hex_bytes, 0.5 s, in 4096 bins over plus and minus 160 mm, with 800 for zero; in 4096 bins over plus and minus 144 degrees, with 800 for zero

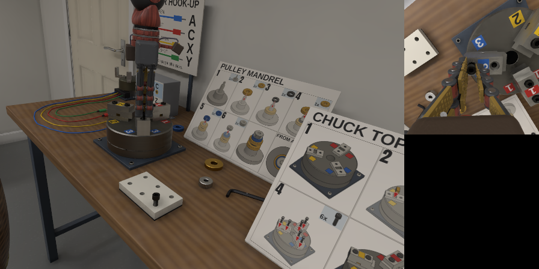R -131 248 688, -1 100 0, -29 0 96, 14. Camera 408, 5 41 91, 99 -11 0

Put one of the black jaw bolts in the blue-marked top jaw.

803804867800800800FFD
